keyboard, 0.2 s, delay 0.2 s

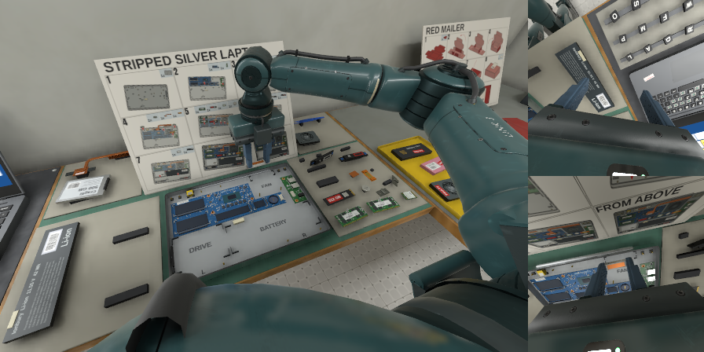R -15 341 387, 0 100 0, 93 0 38, 35. L -462 295 114, 0 100 -1, -95 0 30, 92. Base. Head -20 46. Camera 405, 0 72 70, 100 0 0

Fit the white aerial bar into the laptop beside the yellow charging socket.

R> a41 f2 s17 x11
